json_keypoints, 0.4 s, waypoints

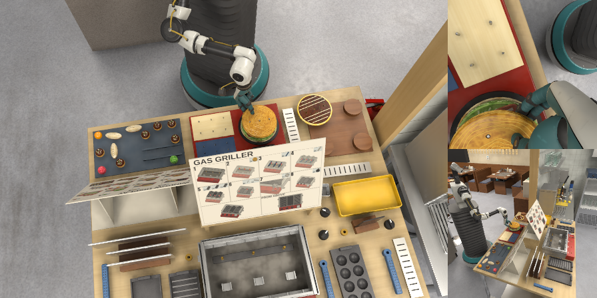R 416 -530 77, 69 -26 -68, -62 26 -74, 13, tips 14 35 123, 24 64 126, 6 63 127, -10 43 56, -22 42 51. Base. Camera 701 -1223 1538, -19 32 -93, 88 47 -2
{"arm": {"points": [333.6, -499.5, 158.4, 426.7, -534.8, 89.3, 405.9, -526.0, 64.9], "thumb": [14.0, 35.2, 122.6], "index": [24.4, 63.8, 126.2], "middle": [5.9, 63.1, 127.0], "ring": [-10.2, 42.7, 56.1], "little": [-21.9, 41.7, 50.8]}, "base": [0.0, 0.0, 0.000]}

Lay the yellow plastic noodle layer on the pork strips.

{"arm": {"points": [325.5, -495.7, 164.4, 420.0, -531.5, 94.6, 385.0, -516.8, 59.0], "thumb": [15.0, 23.1, 123.9], "index": [23.9, 71.3, 125.2], "middle": [5.9, 70.0, 125.4], "ring": [-10.2, 41.2, 62.1], "little": [-21.0, 39.4, 56.1]}, "base": [-0.2, 0.1, 0.000]}
